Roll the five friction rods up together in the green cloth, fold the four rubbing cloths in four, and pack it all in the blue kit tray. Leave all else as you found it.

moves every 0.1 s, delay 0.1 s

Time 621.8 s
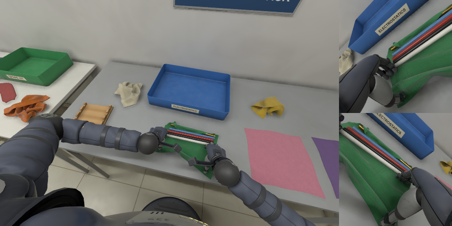C552 R543658304495600503521498598096t516488623i522605624m504606625r487607622l472604602e603621228 L491658324500600500478500402051t515485624i521418625m504418625r487424622l472422609e406593304 E510552

L498504496t500506500i500498500m500498500r500493500
L498504496t500506501m500497501l500497500
L498503496t500506501i500497500m500495501r500495500l501497501
Lm500496501
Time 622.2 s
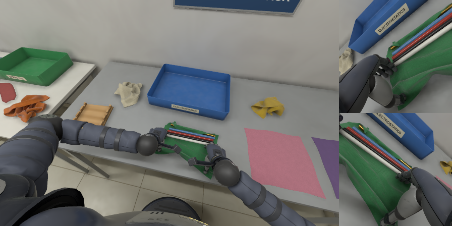C552 R543658304495600503521498598096t516488623i522605624m504606625r487607622l472604602e603621228 L491658323500600500478500402060t515491624i521416625m504416625r487416622l472415609e406593303 E510552

L499504497t500505500i500496500m500494501r500496500l500496500
L499504497l499496499
L498504496t501506499i500495500m500493500r500496500l499495498
L498503497t500503500i500496500m500493501l500497499
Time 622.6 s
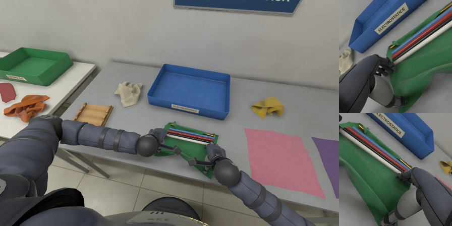C552 R543658304495600503521498598096t516488623i522605624m504606625r487607622l472604602e603621228 L491658322500600500478500402069t515496625i521412625m504412625r487412622l472411609e406593303 E510552

L499503497t500503500i500496500m500492501r500496500l500496498
L499503498t500501500
L499504497t500502500i500497500m500492500r500496500l500495498
L498503497
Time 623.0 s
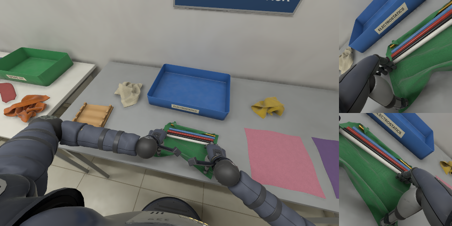C552 R543658304495600503521498598096t516488623i522605624m504606625r487607622l472604602e603621228 L491657321500600500478500402078t515499624i521407625m504405625r487407622l473409609e406594303 E510552

L498503497t500504500i500497500m500493500r500496500l499494497
L499503498
L499504498t500505500i500496500m500494501r500496500l499496498
L499504497t500503500
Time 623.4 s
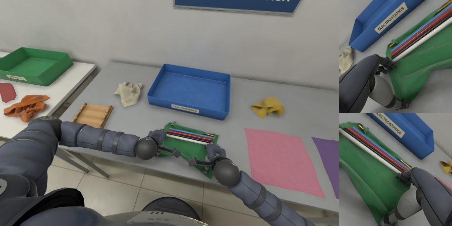C552 R543658304495600503521498598096t516488623i522605624m504606625r487607622l472604602e603621228 L490658320500600500478500402087t515503624i521403625m504399625r487403622l473405607e405594302 E510552

L498504497t500504500i500496500m500495501r500496500l499494497
L498504497
hold
L499504498m499500500
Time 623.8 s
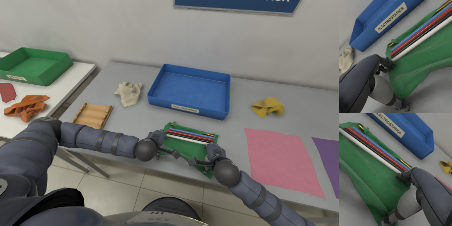C552 R543658304495600503521498598096t516488623i522605624m504606625r487607622l472604602e603621228 L490658319500600501478501402096t515508624i521398625m504394625r487399622l473403606e405594302 E510552

L499504498m500502500
Lm500503501
L499503499m500505501
Lm500506501
Lm500507501
Lm500507501
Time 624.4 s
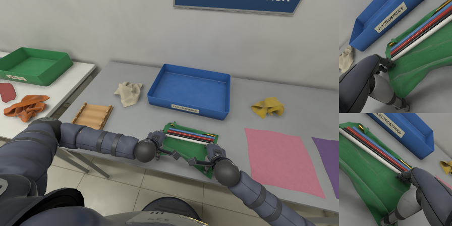C552 R543658304495600503521498598096t516488623i522605624m504606625r487607622l472604602e603621228 L490658318500600501478501402096t515508624i521398625m504396625r487399622l472402606e405594302 E510552

Lm500507501
Lm500507502
Lm500507502
Rt499503501i499499500m500499500r500499500 Li500501500
R500496501i499498501m500496500r500496500l500498501 L499500498t500497501i500502501m500503501r500505500l500501501
R500490501t500504501i500499500m500499500r500499500l501500500 L499493498t500491502i500505501m500503500
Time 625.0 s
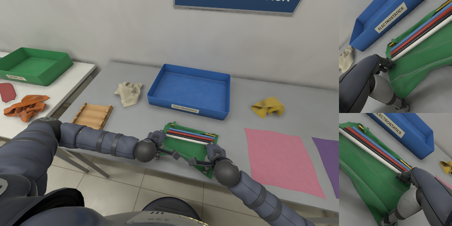C552 R543657304495600503521498598096t515489623i521603625m504606625r487606622l472604602e603621228 L490658318500600501478501402094t515508624i521399625m504398625r487399622l472402606e405594302 E510552

R500486501t500506501i500497500m500495500r500495500l500498501 L500488500t500499500i500501500m500499500
R500487500500499500500i500495500m500495500r500495500l500497502 L500487501499501499500t500495501i500503500m500501500
R500490502500498500500t500505500i500494500m500495500l500493504 L501490502499503499500t500502499i500501499m500504500
R501493506500497501500t500504500i500495500m500495500r500495500 L502493505500505499500t500499499i500503500r500502500l500501500
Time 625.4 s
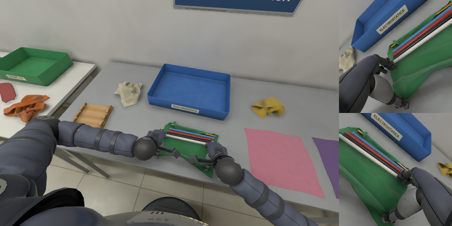C552 R543652304495600503520498598088t515496625i521598625m504600625r487600622l472601604e603620230 L490653318501600499477499403086t515502626i521403626m504400626r487403622l472404606e404592302 E510552

R501496511501497501500t500503500i500496500m500495500r500495500l500497501 L504495508500505498500i500503500m500504500r500503500l500502501
R501497514501497501500t500504500i500496500m500495500r500495500l500497501 L506497510500505498500t500498500i500504500m500504500r500504500l500502501
R501497515500497501500t500504500i500496500m500495500r500495500 L507498511500505498500t500496500m500504500r500504500l500503501
R501498515500497501500t500501500i501500500m500499500r500495500l500496502 L507497512500504498500i500503500m500504500r500504500l500503501
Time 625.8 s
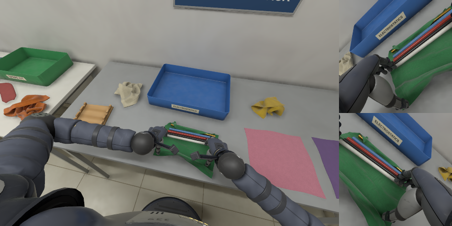C552 R543650309494600503516498599077t515501625i521592625m504594625r487594622l472595607e604619233 L492651322503600499470500405079t515501625i521408626m504406626r487407622l472406607e403590303 E510552

R501498516501497500500t500505500i500497500m500498500r500495500l501496502 L507497513500504498500i500503500m500505500r500504500l500503501e501493505
R501498515501497500500t500503500i500496500m500496500l501496502 L507498512500504498500t500497500i500503500m500505500l500503501e501493505
R501498516t500503500i500495500m500495500r500497500l500496501 L507499512500504498500t500497500i500503500m500504500r500503500l500503501e502495504
R501499516500498501500i500499500m500499500r500497500l500497501 L507500512500504498500t500497500i500503500m500503500r500503500l500503501e502496504
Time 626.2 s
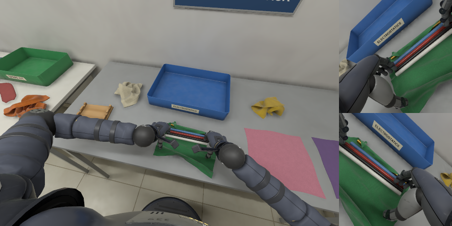C552 R544649316493600504511497599069t515505625i521588625m504590625r487589622l473590609e604619238 L495650327505600498464500407070t515497625i521411626m504412626r487412622l472410609e403587305 E510552

R501499515500497501500t500506500i500497500m500499500r500496500l500497500 L507499512500504498500t500497500i500503500m500504500r500504500l500503500
R501499515501497501500t500503500i500496500m500496500r500496500l500497500 L507499513500503499500t500497500i500503500m500504500l500503500
R500499516t500503500i500495500m500495500r500496500l500496500 L507499513500503498500t500497500i500504500m500504500r500504500l500504500
R500500515501498501500t500503500i500495500m500495500r500496500l500497500 L507500513500504498500t500496500m500504500r500504500l500503500
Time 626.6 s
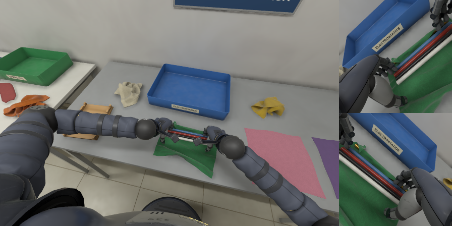C552 R544649323492600504508497600061t515509625i521584625m504586625r487584622l473585609e604618242 L498650332508600498459501409063t515493625i521415626m504417626r487416622l473414609e405586307 E510552

R500500515i500495500m500495500r500495500l500496500 L507500514i500504500m500505500r500505500l500504500
R500500514500499500500t500504500i500496500m500495500r500496500l500496500e500497511 L508500513t500496500i500504500r500504500l500504500
R500500514t500504500i500495500m500495500r500495500l500496500 L509501513t500491500i500504500m500505500r500505500l500505500
R501500513t500505500i500496500m500495500r500496500l500496500 L509501513t500496500i500505500r500504500l500504500
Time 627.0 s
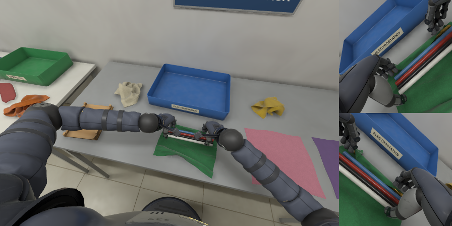C552 R544649330491600504505496600052t515512625i521578625m504580625r488579622l473580609e603617247 L502650338509600498456502410053t515489625i521420626m504422626r487421622l473420609e408585309 E510552

R500500513501500500500t500504500i500495500m500495500r500495500l500496500 L509501513501500499500t500496500i500505500m500505500r500505500l500504500
R499501513t500504500i500496500m500495500r500496500l500496500 L508501513t500496500i500506500m500504500r500504500l500504500
R499501513t500505500i500495500m500495500r500496500l500496500 L508501513i500506500m500505500r500505500l500505500
R499501512501500500500t500505500i500496500m500495500r500496500l500496500 L508501513t500495500i500505500l500504500
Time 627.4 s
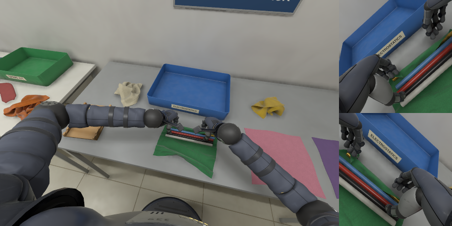C552 R544649335491600505505496600040t515517625i521572625m504574625r488573622l472575609e601617251 L505651344510600498456503410040t515482625i521427626m504428626r487427622l472425609e412586311 E510552

R500502512t500505500i500496500m500495500r500496500l500496500 L508502513501500500500t500495500i500505500m500504500r500504500l500504500e510497506
R500502511t500505500r500497500l500497500 L509502513t500494500
R500501508t500504499m500499500 L506501509t500497499i500503499
Rt500509498i500495499m500498499 Lt500492498i500504499m500503499
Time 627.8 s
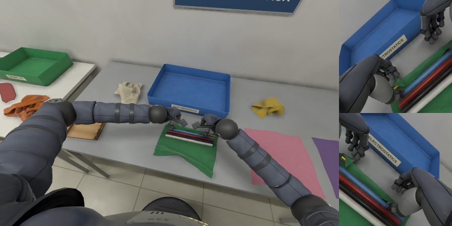C552 R544650340491599505505495600029t515524625i521568625m504568625r488568622l472571609e599617253 L509652350510600499456503410029t515476625i521432626m504432626r487432622l472430609e416585313 E510552

R499500500t500501500i500499500m500501500 L500500501t500498500i501500500m500501500
Rt500505499i500497499m500499500
Rt499498501i500502501m500500501 Li500498500
hold
